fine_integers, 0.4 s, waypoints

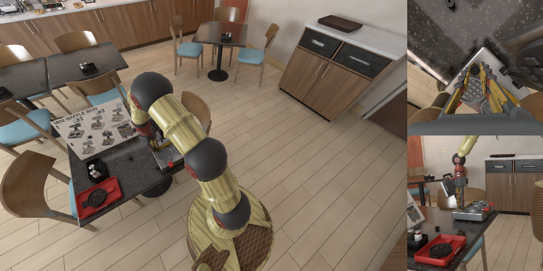R 632 -6 867, 1 0 -100, 53 -85 1, 25. Camera 31 138 1732, 41 -42 -81, -71 -70 0
63199,-617,86700,30156,8708,148,2483

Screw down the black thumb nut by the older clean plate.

63244,-467,86741,30449,7683,101,3501
